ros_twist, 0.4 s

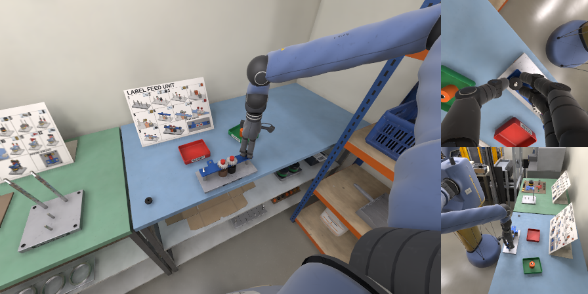R 630 -331 104, 0 0 -100, -77 64 0, 19, tips 0 -22 176, 15 20 178, -15 20 178. Base. Camera 134 -33 674, 68 -22 -70, -32 -95 0

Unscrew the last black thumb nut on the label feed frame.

twist: {linear: {x: 0.002, y: 0.006, z: 0.000}, angular: {x: 0.00, y: 0.01, z: 1.82}}
gripper: {position: 0.005}
thumb: {thumb_x: 0.000, thumb_y: 0.000, thumb_z: 0.000}
index: {index_x: 0.000, index_y: 0.000, index_z: 0.000}
middle: {middle_x: 0.000, middle_y: 0.000, middle_z: 0.000}
cmd_vel: {linear: {x: 0.000, y: 0.000}, angular: {z: 0.000}}
